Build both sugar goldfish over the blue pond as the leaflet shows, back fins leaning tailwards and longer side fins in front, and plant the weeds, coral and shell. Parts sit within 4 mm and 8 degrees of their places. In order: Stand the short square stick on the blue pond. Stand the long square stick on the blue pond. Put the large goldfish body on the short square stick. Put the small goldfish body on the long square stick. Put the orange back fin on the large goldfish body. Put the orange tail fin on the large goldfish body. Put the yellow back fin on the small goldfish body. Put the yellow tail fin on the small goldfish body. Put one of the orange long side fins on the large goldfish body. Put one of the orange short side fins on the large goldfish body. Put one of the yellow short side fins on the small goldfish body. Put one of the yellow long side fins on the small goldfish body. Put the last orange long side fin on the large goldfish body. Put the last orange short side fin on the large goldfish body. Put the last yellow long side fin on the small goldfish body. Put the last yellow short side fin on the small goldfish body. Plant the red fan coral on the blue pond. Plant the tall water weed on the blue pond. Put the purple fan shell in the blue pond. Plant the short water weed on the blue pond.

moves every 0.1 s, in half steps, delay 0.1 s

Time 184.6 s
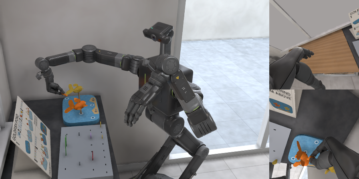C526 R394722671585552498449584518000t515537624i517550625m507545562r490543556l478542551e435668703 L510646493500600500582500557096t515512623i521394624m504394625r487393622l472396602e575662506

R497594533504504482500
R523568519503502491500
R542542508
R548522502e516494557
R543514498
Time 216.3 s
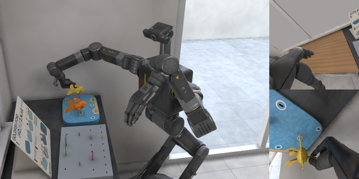C526 R407731720586539534450579536000t517534624i517552626m506545562r490543556l478542551e446668725 L510646493500600500582500557096t515512623i521394624m504394625r487393622l472396602e574662506

R487488500t499494500i498516499r500497505l501497504
R473476499t499498500i499507498m500500505r500499506l501499505
R476450485500496506500t500502500i500500499m500501504
R489426471500494513500t500503500i500497500m500500502r500500504l500500503
R513412451500490519500m500500502r500500502
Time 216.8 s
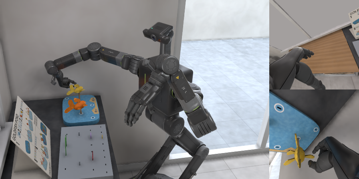C526 R403725719584540535448578535012t515528624i515566625m506545570r490541563l478540557e445665724 L510646493500600500582500557096t515512623i521394624m504394625r487393622l472396602e574662506

R530412443502490520500m500500502r500500502l500500502e524468528
R542420428501488522500e523454521
R552430412500486523500m500500502l501500501e518446510
R559448398500486523500e509454499
R563466391500486523500e500468489
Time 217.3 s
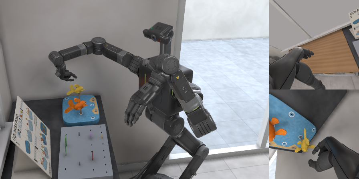C526 R411707703572555543431567529010t516530624i515564625m507544573r490541566l479539559e450656728 L511646493500600500582500557096t515512623i521394624m504394625r487393622l472396602e575662506

R565482387501488522500m500499501e490470475
R565492385501488522500e480470459
R566496383501488522500e476462447
R566498383499488521500e472460433
R566498383498488523500e473452421
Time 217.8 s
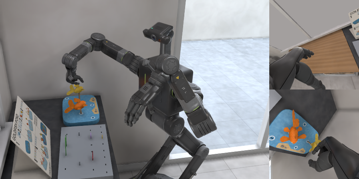C526 R425704676554567551417552521009t516530624i515564625m507543574r490541566l479539559e445647718 L510646493500600500582500557096t515512623i521394624m504394625r487393622l472396602e574662506

R565500385499488521500e473450406
R565500385499488521500
R568500384499488521500
R567498386498488523500
R567500386498488523500e502454359
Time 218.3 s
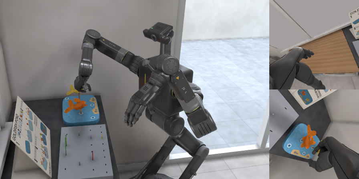C526 R440705649535575556407535512009t516530624i515564625m507543574r490541566l479539559e440636692 L511646493500600500582500557096t515512623i521394624m504394625r487393622l472396602e574662506

R566506390498486523500e521448348
R565518391500486523500e534454340
R561538398500486525500
R556562407500486525500
R548584423498484525500
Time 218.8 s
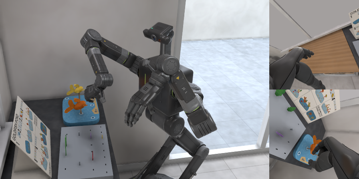C526 R455710623513579559401515501009t516530624i515564625m507543574r490541566l479539559e447630655 L511647493500600500582500557096t515512623i521394624m504394625r487393622l472396602e574662506

R539602442498484525500e523568373
R530612455498486525500
R524616466498488523500
R519612475499488521500e515612420
R516606484499490516500e495638454
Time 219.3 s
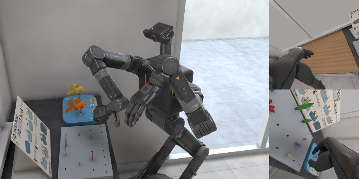C526 R462735610490580559401496489009t516530624i515564625m507543574r490541566l479539559e453649628 L511646493500600500582500557096t515512623i521394624m504394625r487393622l472396602e574661506

R511588498499494510500e482632485
R503564510498496506500e481602506
R498536512e489556509
R499516510e494524506
hold
